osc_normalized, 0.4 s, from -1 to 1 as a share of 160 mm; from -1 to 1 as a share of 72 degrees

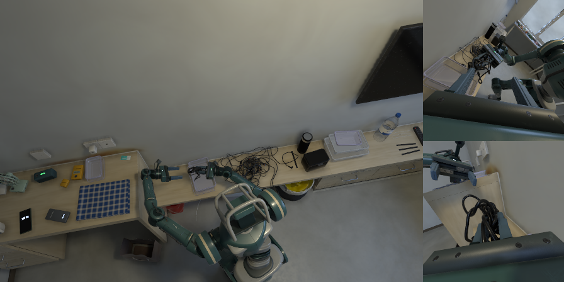R 551 12 260, 64 76 -7, 77 -64 0, 19. L 551 133 353, -31 -88 -35, -90 16 40, 80. Base. Camera -240 236 1998, 46 -21 -86, -52 -85 -7

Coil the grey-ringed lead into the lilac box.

[0.000, 0.000, 0.000, 0.000, 0.000, 0.000, 0.80, 0.019, 0.053, 0.094, 0.026, -0.288, -0.047, -0.46, 0.000, 0.000, 0.000]
